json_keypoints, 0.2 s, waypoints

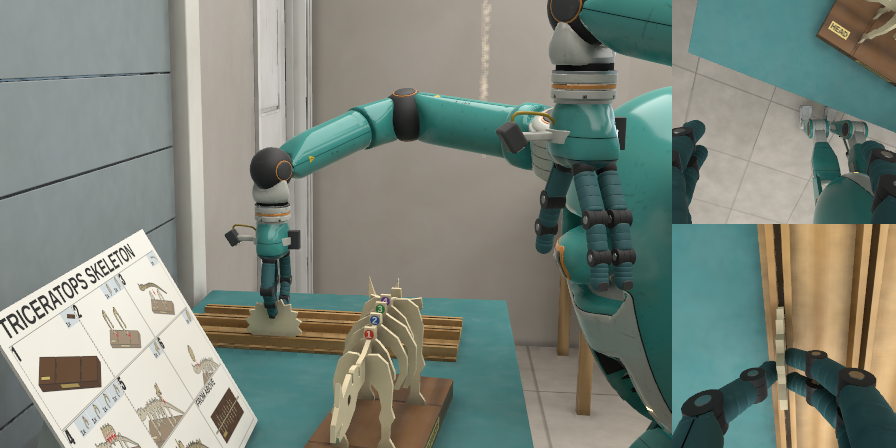R 532 -374 73, 0 0 -100, -36 -93 0, 2, tips 0 -11 146, 12 8 147, -12 8 147. L 312 297 299, -1 -1 -100, 0 -100 1, 126, tips 0 75 145, 12 -74 147, -12 -74 147. Base. Camera 689 1082 485, -18 -97 -18, -98 18 0
{"right": {"points": [532.1, -374.4, 192.6, 535.5, -364.0, 72.6, 527.5, -384.6, 72.6], "thumb": [0.0, -11.3, 145.8], "index": [11.5, 7.8, 147.3], "middle": [-11.5, 7.9, 147.1]}, "left": {"points": [312.8, 298.0, 419.0, 312.1, 224.0, 299.6, 311.9, 370.1, 298.4], "thumb": [0.0, 75.1, 145.4], "index": [11.5, -74.1, 146.5], "middle": [-11.5, -74.1, 146.5]}, "base": [0.0, 0.0, 0.000]}

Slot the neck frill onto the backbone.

{"right": {"points": [532.1, -374.5, 192.9, 535.1, -365.0, 72.9, 527.9, -383.6, 72.9], "thumb": [0.0, 13.1, 131.9], "index": [11.5, -9.1, 137.5], "middle": [-11.5, -10.7, 137.4]}, "base": [-0.1, 0.1, 0.000]}
